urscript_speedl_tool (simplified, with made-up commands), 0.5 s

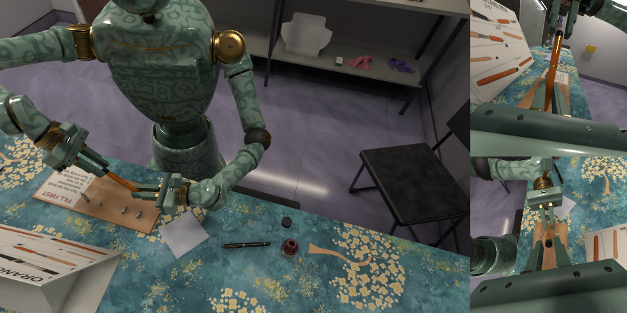R -329 597 420, 58 81 -7, -4 -6 -100, 22. L -258 698 411, -99 9 9, 10 2 100, 13. Base. Camera 1563, 2 79 61, 100 -3 0

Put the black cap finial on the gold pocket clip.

right: speedl(in_tool([-0.001, 0.000, 0.002, 0.02, -0.02, -2.07]), a=5)
right: rq_move(204)
left: speedl(in_tool([0.000, 0.000, 0.000, 0.00, 0.00, 0.00]), a=5)
left: rq_move(254)
set_base([0.000, 0.000, 0.000])
